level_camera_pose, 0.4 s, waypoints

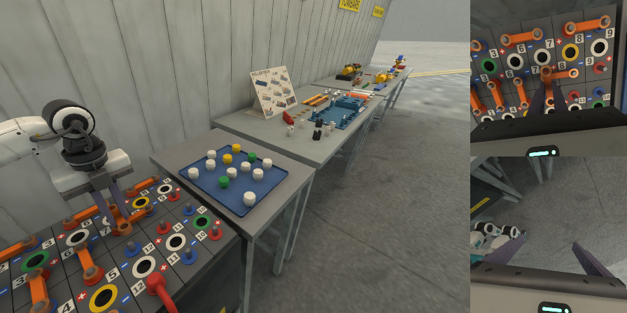R 492 257 210, 0 100 0, 99 0 13, 128. L -293 386 316, 0 100 -1, 69 1 72, 17. Base. Camera 465, 0 54 84, 100 0 0
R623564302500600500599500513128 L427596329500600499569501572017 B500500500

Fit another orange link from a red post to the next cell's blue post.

L451596347500600500568500573001
